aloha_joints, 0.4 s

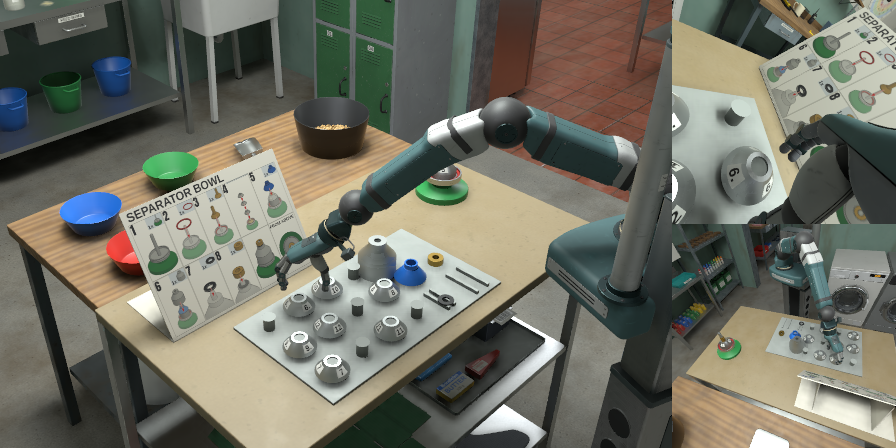R joints -58 61 72 10 -1, 422 617 65, 1 0 -100, 52 86 0, 77, tips 16 1 124, 23 93 125, 7 93 125. Torso joints 755. Base. Camera -883 1121 1158, 76 -34 -55, -41 -91 0
[-1.018, 1.070, 1.252, 0.170, -0.011, 0.81, 0.016, 0.001, 0.124, 0.023, 0.093, 0.125, 0.007, 0.093, 0.125, 0.755, 0.000, 0.000, 0.000]

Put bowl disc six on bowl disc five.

[-1.044, 1.104, 1.198, 0.184, 0.002, 0.81, 0.015, 0.001, 0.124, 0.023, 0.093, 0.125, 0.007, 0.092, 0.125, 0.755, 0.000, 0.000, 0.000]
